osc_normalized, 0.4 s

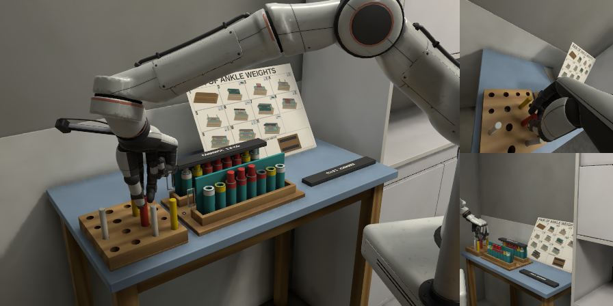R 327 633 907, 1 0 -100, 96 -27 1, 7, tips 22 52 176, 34 81 178, 8 78 177, -14 57 86, -29 57 78. Base. Camera -548 593 1357, 91 -16 -38, -18 -98 -1

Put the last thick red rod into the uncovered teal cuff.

[0.008, -0.008, 0.281, 0.000, 0.000, 0.000, 1.00, -0.003, 0.011, -0.004, 0.000, 0.000, 0.000, 0.000, 0.000, 0.000, 0.003, 0.007, -0.024, -0.007, 0.008, -0.020, 0.000, 0.000, 0.000]
